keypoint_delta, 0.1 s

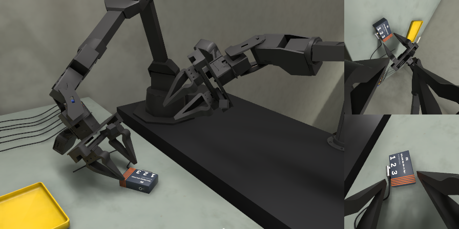R -99 374 567, 60 79 -16, -33 6 -94, 57. L 3 241 579, -83 55 -10, -47 -78 -41, 45. Camera 1257, 0 40 91, 100 0 0

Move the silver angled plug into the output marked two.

R503468506497502494501500503 L500500500
